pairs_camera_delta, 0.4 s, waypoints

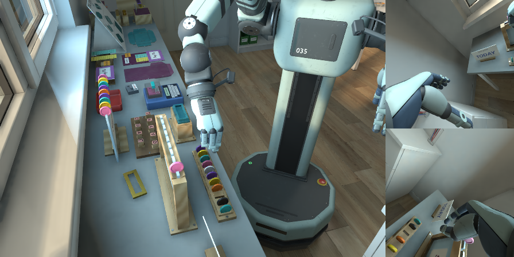R 47 42 673, 3 82 57, 22 55 -81, 0, tips 13 31 104, 13 49 104, 5 37 62, -9 34 55. L 349 -29 546, 3 79 62, 39 -58 72, 81, tips 13 10 103, 18 -89 104, 3 -89 105, -11 -90 102. Base. Camera 1395, -3 -79 -62

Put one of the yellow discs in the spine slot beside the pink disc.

R: position x=+15 y=+66 z=+114 rotation rx=+0.2 ry=+0.1 rz=-0.2 grip=+2 thumb thumb_x=+0 thumb_y=-3 thumb_z=+1 index index_x=+0 index_y=+1 index_z=+1 middle middle_x=-1 middle_y=+0 middle_z=+1 ring ring_x=+0 ring_y=-1 ring_z=+1 | L: position x=-1 y=+0 z=+0 rotation rx=-0.1 ry=+0.0 rz=+0.0 | base forward=+0 left=+0 turn_left=+0.0
